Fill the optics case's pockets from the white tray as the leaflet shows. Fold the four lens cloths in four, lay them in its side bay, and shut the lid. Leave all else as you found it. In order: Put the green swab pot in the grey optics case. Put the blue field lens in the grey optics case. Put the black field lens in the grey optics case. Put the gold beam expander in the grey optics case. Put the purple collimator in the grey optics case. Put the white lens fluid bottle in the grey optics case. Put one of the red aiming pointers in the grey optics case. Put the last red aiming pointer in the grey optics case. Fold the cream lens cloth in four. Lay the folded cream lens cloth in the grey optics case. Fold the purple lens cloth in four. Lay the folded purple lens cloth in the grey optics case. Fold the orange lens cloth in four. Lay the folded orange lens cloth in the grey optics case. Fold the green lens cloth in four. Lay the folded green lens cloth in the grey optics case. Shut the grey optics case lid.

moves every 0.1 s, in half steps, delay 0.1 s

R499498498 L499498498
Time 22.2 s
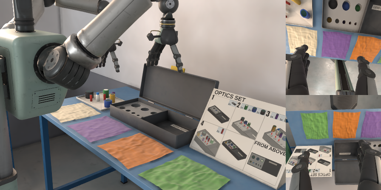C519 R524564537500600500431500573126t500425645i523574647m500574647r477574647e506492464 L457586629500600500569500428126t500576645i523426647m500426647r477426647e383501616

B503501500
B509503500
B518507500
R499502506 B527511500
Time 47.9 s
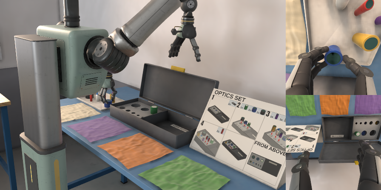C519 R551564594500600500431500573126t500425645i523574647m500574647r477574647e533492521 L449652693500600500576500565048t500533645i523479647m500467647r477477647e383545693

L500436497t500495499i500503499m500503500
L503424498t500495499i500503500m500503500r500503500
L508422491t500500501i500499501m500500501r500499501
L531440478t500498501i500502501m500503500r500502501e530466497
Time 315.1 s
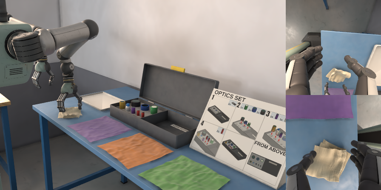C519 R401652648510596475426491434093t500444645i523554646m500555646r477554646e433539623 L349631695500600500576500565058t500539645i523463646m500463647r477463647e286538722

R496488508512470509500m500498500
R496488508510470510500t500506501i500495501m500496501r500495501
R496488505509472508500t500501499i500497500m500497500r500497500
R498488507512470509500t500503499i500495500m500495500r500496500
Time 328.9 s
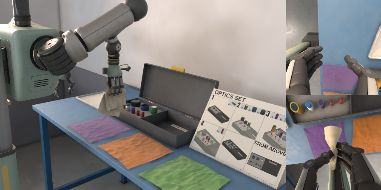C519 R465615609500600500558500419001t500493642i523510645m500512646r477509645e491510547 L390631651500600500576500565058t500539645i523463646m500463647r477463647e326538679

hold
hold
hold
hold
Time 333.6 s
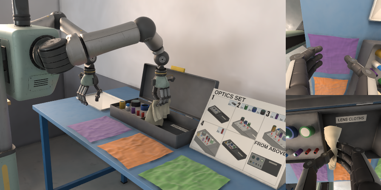C519 R525630613500600500564500424001t500493642i523510645m500512646r477509645e501532546 L433632627500600500576500565058t500539645i523463646m500463647r477463647e382532670

R505524491
R509524488e506526501
R509524485e509532495
R509522483e508528497
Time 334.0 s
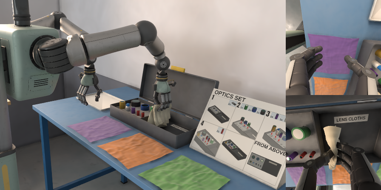C519 R527636610500600500564500424001t500493642i523510645m500512646r477509645e502537545 L433632627500600500576500565058t500539645i523463646m500463647r477463647e382532670

R509520483
R511518481503500500500
R513516480504500502500
R513516480504500505500
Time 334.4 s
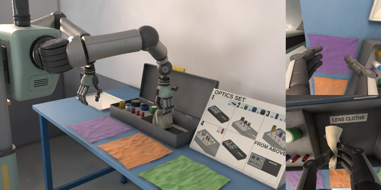C519 R530641607499600501564501423001t500493642i523510645m500512646r477509645e504539543 L433632627500600500576500565058t500539645i523463646m500463647r477463647e382532670

R514516479504500505500
R514516479505500504500
R515514481506500505500
R516514478506500505500
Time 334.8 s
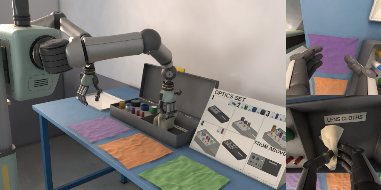C519 R534645603496600505564506424001t500493642i523510645m500512646r477509645e506543537 L433632627500600500576500565058t500539645i523463646m500463647r477463647e382532670

R514514479506500505500
R514516479506500505500
R513516480506500505500
R513518480506500505500
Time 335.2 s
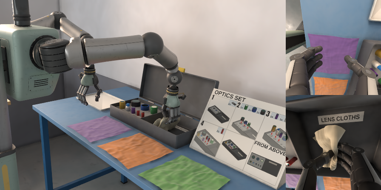C519 R537648599492599509564512424001t500493642i523510645m500512646r477509645e508545533 L433632626500600500576500565058t500539645i523463646m500463647r477463647e382532670

R513518480509500505500
R513520480508500507500
R512520483508500507500
R512520483506500505500
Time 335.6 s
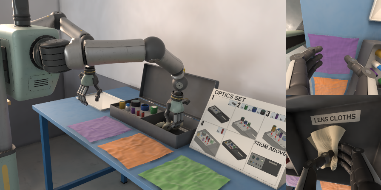C519 R540653595487598515563519425001t500493642i523510645m500512646r477509645e509548529 L433632626500600500576500565058t500539645i523463646m500463647r477463647e382532670

R512518483506500505500
R506514485505500504500
R506508488504500502500
hold
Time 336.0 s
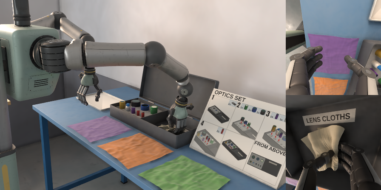C519 R543658591483597519563526426001t500493642i523510645m500512646r477509645e510552525 L433632626500600500576500565058t500539645i523463646m500463647r477463647e382532670

hold
hold
hold
hold
R494496502
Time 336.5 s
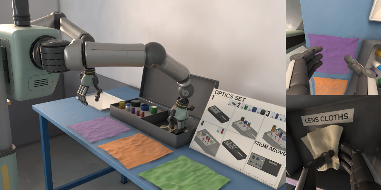C519 R544658591483596520562526426001t500493642i523510645m500512646r477509645e510553525 L433632626500600500576500565058t500539645i523463646m500463647r477463647e382532670

hold
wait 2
Rt500503499i500499500r500498500
R498496497m500496499r500499500
R499496496499500498500t500500501i500500501m500497499r500500501
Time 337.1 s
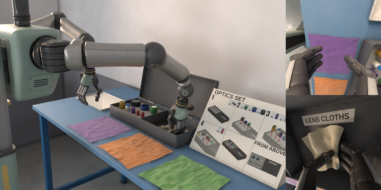C519 R543658591483596520562526426001t500493642i523510645m500512646r477509645e510552525 L433632626500600500576500565058t500539645i523463646m500463647r477463647e382532670

R499496496498500497500t500495502i500502501m500501500r500503501
R500496497494500495500t500489502i500507501m500505500r500507501
R502496496492500493500t500493502i500503501m500502501r500503501
R504496495492500493500t500492501i500505500m500504500r500505500
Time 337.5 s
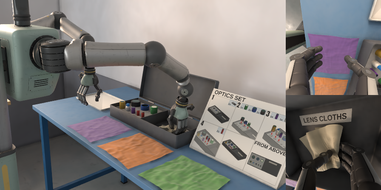C519 R544657590486598516563521426010t500486644i523514646m500514646r477514647e510551527 L433632626500600500576500565058t500539645i523463646m500463647r477463647e382532670

R504496489491500492500t500497501i500502500m500502500r500502500
R507496487490500490500t500494500i500505500m500505500r500505500
R507496487490500490500t500498500i500502500m500502500r500502500
R507496487490500490500t500495500i500504500m500504500r500504500
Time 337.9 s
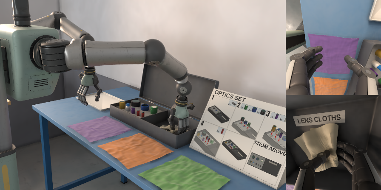C519 R546657588492599509564512424018t500481645i523518646m500518647r477517647e509550529 L433632626500600500576500565058t500539645i523463646m500463647r477463647e382532670

R507492487490500490500t500498500i500501500m500501500r500502500
R505486491491500492500t500495500i500504500m500505500r500505500
R502480493492500493500t500498500i500502500m500502500r500502500
R497470500494500495500t500496500i500504500m500504500r500504500
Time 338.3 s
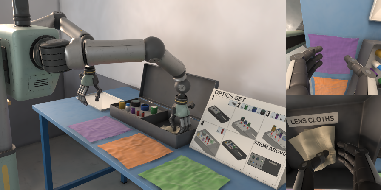C519 R548655585498600502565503424025t500478645i523521646m500521647r477521647e509547530 L433632626500600500576500565058t500539645i523463646m500463647r477463647e382532670

R492462506495500496500t500497500i500503500
R484456512
R479452519
R475452527
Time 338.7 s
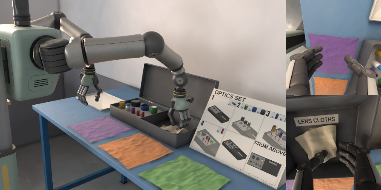C519 R546646588500600500565500424030t500475645i523523646m500523647r477524647e508542531 L433632626500600500576500565058t500539645i523463646m500463647r477463647e382532670

R470454530
R467458533
R470466530
R476474524
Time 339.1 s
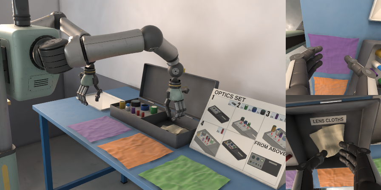C519 R540637595500600500565500424031t500475645i523524646m500523647r477524647e506537534 L433632626500600500576500565058t500539645i523463646m500463647r477463647e382532670

R482482516
R489490509
hold
R499498498
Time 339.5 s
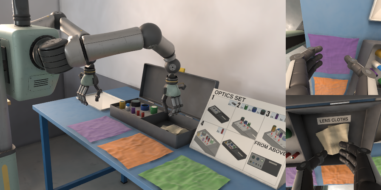C519 R538635598500600500565500424031t500475645i523524646m500523647r477524647e506536535 L433632626500600500576500565058t500539645i523463646m500463647r477463647e382532670

hold
R497498500
hold
R494500502501498502500t500501500m500499500r500499500
R489506509504492505500t500505499i500498500m500498500r500497500
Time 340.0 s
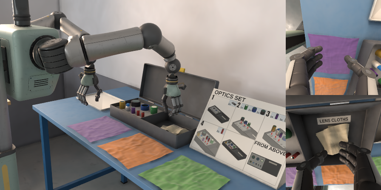C519 R538635598500600500565500424031t500475645i523524646m500523647r477524647e506536536 L433632626500600500576500565058t500539645i523463646m500463647r477463647e382532670

R484512515508486507500t500502500
R480518520510480510500t500503500
R477520523511478514500t500500501m500499500
R474522525511478514500t500501500r500499500
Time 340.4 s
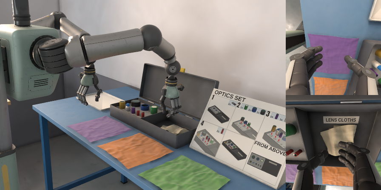C519 R535639602493600505573509432026t500478645i523522646m500522647r477521647e506539537 L433632626500600500576500565058t500539645i523463646m500463647r477463647e382532670

R477520526513478513500t500504498i500497499m500497499r500497499
R477522523513476513500t500502500i500497500m500497500r500498500
R481522517509480511500t500501500i500501500m500500501r500499500
R482524516506486508500t500503500i500499500m500499500r500499500
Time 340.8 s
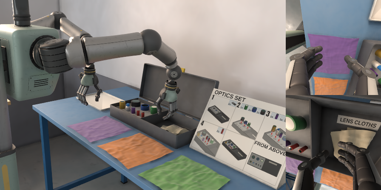C519 R530644607481597512582522447022t500480644i523520646m500519646r477519646e505544540 L433632626500600500576500565058t500539645i523463646m500463647r477463647e382532670

R485524514504492505500t500501500i500498500m500498500r500498500
R487526510t500503500i500496500m500496499r500497500
R491526507t500503500i500496500m500495500r500496500
R492526503502500499500t500500501i500499500m500499500r500500501
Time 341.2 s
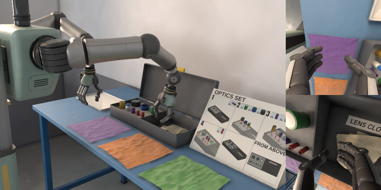C519 R528649610477597512584526452019t500481644i523518646m500518646r477518646e505547543 L433632627500600500576500565058t500539645i523463646m500463647r477463647e382532670

R493524501t500502500i500499500m500499500r500499500
R494520502t500500501m500499500r500499500
R494518502t500501500m500499500
R496516501t500505498i500498499m500497499r500496499
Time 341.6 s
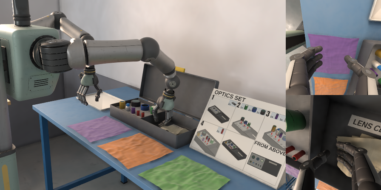C519 R526655611478597513584526452015t500483645i523516646m500516646r477516647e504551544 L433632626500600500576500565058t500539645i523463646m500463647r477463647e382532670

R497514500t500501500i500498500m500499500r500499500
R496512498t500504499i500499500m500499500r500498500
R496508498t500506498i500498499m500498499r500497499
R499504498t500499500i500501500m500501500r500501500
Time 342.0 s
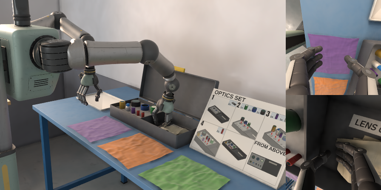C519 R526659611478597513584526452011t500485644i523515646m500514646r477514646e504553545 L433632627500600500576500565058t500539645i523463646m500463647r477463647e382532670

Rt500497501i500500501m500501501
hold
hold
hold
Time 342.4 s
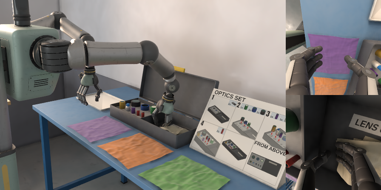C519 R526659611478597513584526452012t500484645i523514646m500514647r477515646e504554545 L433632626500600500576500565058t500539645i523463646m500463647r477463647e382532670

hold
R498500497
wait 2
R500500497500502500500
R505502496500504500500m500501500
R508502497500508500500
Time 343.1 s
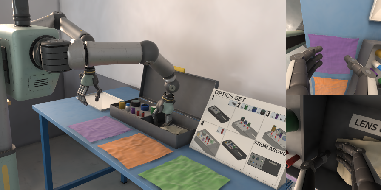C519 R527659611478597513584526452012t500484645i523513646m500514646r477515646e504554545 L433632627500600500576500565058t500539645i523463646m500463647r477463647e382532670

R510500497500510500500i500502501
R512500496500512500500i500503501
R512500496500512500500
R514500495500512500500m500502501r500501501
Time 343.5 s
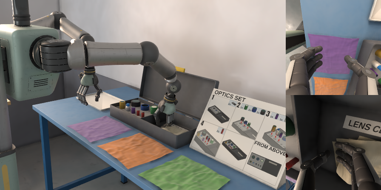C519 R530659611479597515580526445012t500484645i523513646m500514646r477514646e504555544 L433632627500600500576500565058t500539645i523463646m500463647r477463647e382532670

R514500495500514500500i500504502
R512500496500512500500m500502501
R512502496500512500500
R515502496500512500500i500504501m500502500
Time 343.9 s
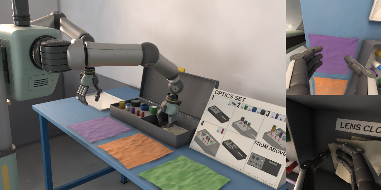C519 R533659610480597517574526438012t500484645i523513646m500514647r477514647e505556543 L433632626500600500576500565058t500539645i523463646m500463647r477463647e382532670

R515502496500512500500
R512502496500512500500i500505501
R509500495500510500500i500506501m500503501
R506502495499506498500i500506501
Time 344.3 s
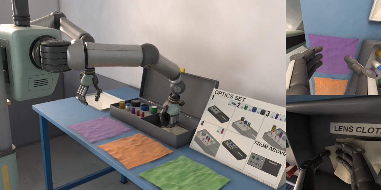C519 R536659610481596519568527432012t500484645i523514646m500514646r477514647e505556542 L433632627500600500576500565058t500539645i523463646m500463647r477463647e382532670

R505502496499504498500i500505501m500503501
Ri500505502r500502500
Ri500504502
R498502497m500503501
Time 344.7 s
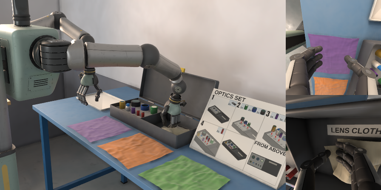C519 R537659610482597519567526430012t500484645i523515646m500514646r477514647e505557542 L433632626500600500576500565058t500539645i523463646m500463647r477463647e382532670

Rm500504502r500502501
hold
R498500497i500503502
R498496497i500503502
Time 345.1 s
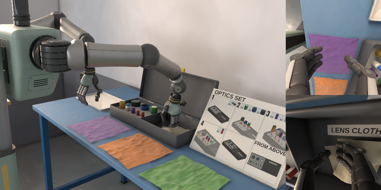C519 R537659610482597519567526430013t500484645i523515647m500515647r477515647e505556542 L433632626500600500576500565058t500539645i523463646m500463647r477463647e382532670

R496490498
R489484499500492500500m500502501r500499500
R480482500500484500500i500499500m500499500
R470486503500478500500i500497498m500498499
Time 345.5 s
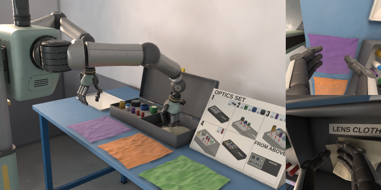C519 R536657610482597518570526433016t500484645i523518648m500518648r477515647e505555542 L433632626500600500576500565058t500539645i523463646m500463647r477463647e382532670

R464492505500476500500
R463500508500476500500m500498499
R466506506500478500500
R478512502
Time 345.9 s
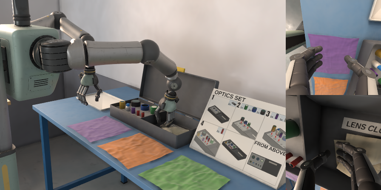C519 R528657612478597514581526448013t500484645i523515646m500515647r477515647e504552544 L433632627500600500576500565058t500539645i523463646m500463647r477463647e382532670

R490512500500496500500
R497512500
R499508498
R499504498
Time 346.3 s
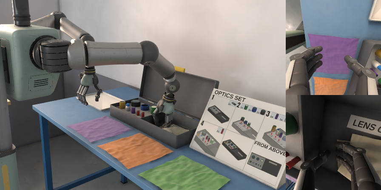C519 R527659612478597513582526449012t500484645i523514646m500514646r477514647e504554545 L433632626500600500576500565058t500539645i523463646m500463647r477463647e382532670

Rr500501500
R499502498500504500500
R503502498501506502500
R508502497501508502500i500501501m500502501r500502500
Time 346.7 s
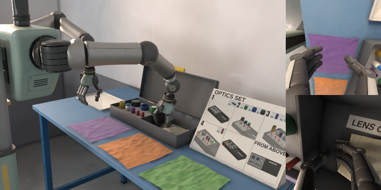C519 R528660612478597514581526448011t500484645i523513646m500513646r477513646e504554545 L433632626500600500576500565058t500539645i523463646m500463647r477463647e382532670

R510502497500512500500
R515500496499514498500i500502501r500503501
R516500495500514500500i500503501m500504501
R515502493500514500500i500504501
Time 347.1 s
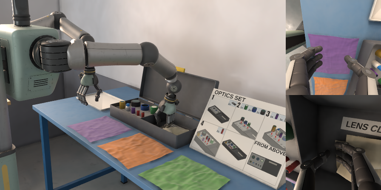C519 R530660612479597516577526441011t500484645i523513646m500513646r477514646e504555544 L433632627500600500576500565058t500539645i523463646m500463647r477463647e382532670

R514502495500514500500m500504501r500503501
R514500495500512500500i500505502
R514500495500510497500m500505502
R509502495500508497500i500505502
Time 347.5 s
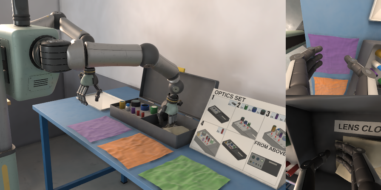C519 R533660611481596518571526434012t500484645i523513646m500514646r477514646e505556543 L433632627500600500576500565058t500539645i523463646m500463647r477463647e382532670

R506502495500506500500r500503502
R505502496500504500500i500505502m500505502
hold
Rr500504501
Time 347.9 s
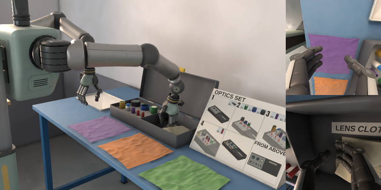C519 R534659611481596518569526432012t500484645i523514647m500514647r477514647e505556543 L432632626500600500576500565058t500539645i523463646m500463647r477463647e382532670

hold
R499502496i500505501
R499496496
R501486494
R499474496
R495464494499502498500i500499500m500499500r500498500
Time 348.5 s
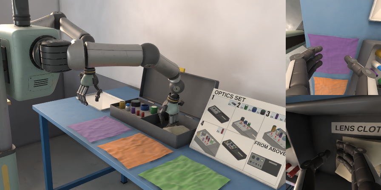C519 R535658610482597518569526432016t500484645i523518648m500518648r477517647e506554541 L433632627500600500576500565058t500539645i523463646m500463647r477463647e382532670

R490458490494508495500i500497499m500497499r500497499
R487452487488516491500t500497500i500499499m500499499r500500499
R484448482484520489500e504472492
R483446478483522488500t500498500
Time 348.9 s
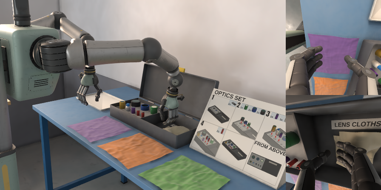C519 R534650609486598515565521427015t500483645i523516647m500516647r477515647e506549538 L433632626500600500576500565058t500539645i523463646m500463647r477463647e382532670

R483444475482524486500t500496500i500503500m500504499r500504500
R482448476483526488500t500498500i500502500m500502499r500502500
R478454479487528493500t500495500i500505500m500505500r500505500
R477464480491528495500t500498500i500502500m500502500r500502500
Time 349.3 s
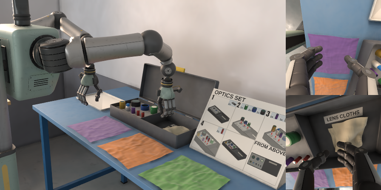C519 R530637603498600503549504413021t500480645i523519647m500519646r477519647e507540535 L433632626500600500576500565058t500539645i523463646m500463647r477463647e382532670

R477474483495530496500t500495500i500504500m500505500r500504500
R478478484497532500500t500498500i500502500m500502500r500501500e500486490
R480486487498524501500t500495500i500505500m500505500r500505500e499490493
R485490491500516500500t500494500i500506500m500505500r500506500e501498494
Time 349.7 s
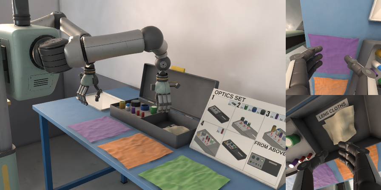C519 R526632600500600500530500405028t500476645i523522647m500522646r477522647e507538532 L433632626500600500576500565058t500539645i523463646m500463647r477463647e382532670

R491494495500508500500t500495500r500505500
hold
Ri500501500
hold
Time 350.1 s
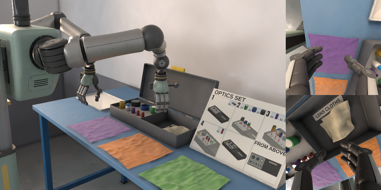C519 R524631599500600500523500403038t500471645i523528647m500527646r477528647e507537530 L433632626500600500576500565058t500539645i523463646m500463647r477463647e382532670

R493498501500502500500t500498500i500501500m500502500r500502500 Lt500499500
R479498499500508500500e497488502 L499504498i500501500m500501500r500501500
R461500495500516500500i500502500m500502500e497484500 L499508498t500498500i500502500m500502500r500502500
R442500494500526500500t500498500i500503500m500502500r500502500e499492496 L498510497t500497500
R430500494500532500500i500502500m500502500 L498512497498500501500t500493500i500503500m500504500r500503500
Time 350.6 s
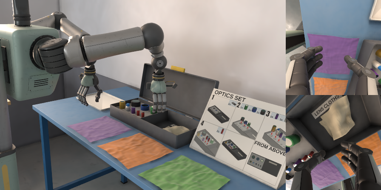C519 R519631598500600500514500401042t500469645i523529647m500529646r477529647e507535529 L433634626500600500576500565057t500538645i523464647m500464647r477464647e382533670

R424498493500534500500t500497500i500503500m500503500r500503500 L499514498t500499500i500501500m500501500r500501500
R424500493500534500500t500498500i500501500m500502500r500502500e496490505 L499514498t500496500i500503500m500503500r500503500
R424502493500534500500t500496500i500503500m500503500r500503500e496490508 L499516498t500501500i500501500m500501500r500501500
R424500493500534500500e497498510 L499516498
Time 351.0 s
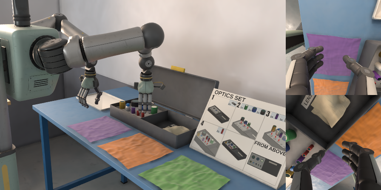C519 R502632597500600500489500401047t500467645i523532647m500532646r477532647e507534529 L433637626499600499576501565051t500534645i523466647m500466647r477466647e383535670

R425500492498534501500m500502500r500502500 L500514497m500499500
R425500495498534501500e495494519 L500514497498500501500
R425504495500534500500e491488525 L499514496
R426508496500534500500e492496526 L498514497
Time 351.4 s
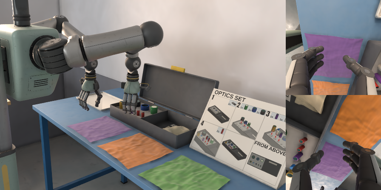C519 R486632596500600500464500407051t500465645i523533647m500533646r477534647e506532532 L434641626498600499576502565052t500535645i523466647m500466647r477466647e385538670

R429516499498534501500 L499514498
R432522500497534502500 L500514497
R433524501498534504500 L500516497
R433528501498534504500 L500516497498500501500e508506497
